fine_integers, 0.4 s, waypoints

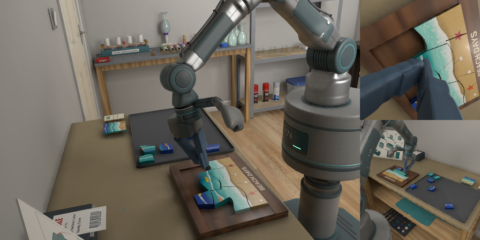R 608 190 62, -17 14 -97, -69 69 22, 0. Base. Camera 856 878 515, -25 -88 -40, -95 30 -8
60766,18983,6217,11599,-27906,-3044,0,0,0,0

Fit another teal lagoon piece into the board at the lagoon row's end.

65955,15867,6217,-474,-31166,-3523,0,-3,2,0
